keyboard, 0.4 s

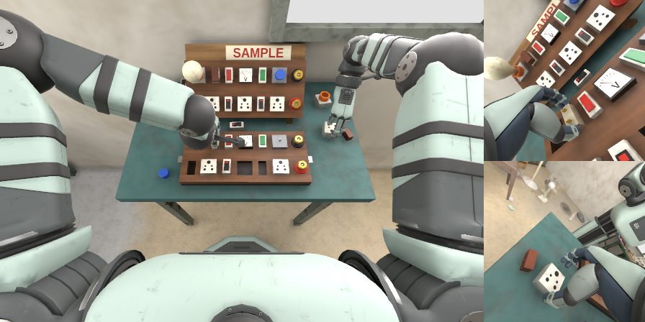R 289 522 392, 0 100 0, -21 0 -98, 60, tips 12 3 104, 20 76 105, 5 75 105, -8 33 55. L -78 518 335, 3 100 1, 7 0 -100, 38, tips 11 -14 104, 20 -64 105, 6 -65 105, -8 -36 47. Base. Head 0 63. Camera 570, 0 89 45, 100 0 0

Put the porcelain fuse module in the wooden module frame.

L> f7 q2 x15 thumb 0 -2 -1 index 0 3 -1 middle 0 2 -1
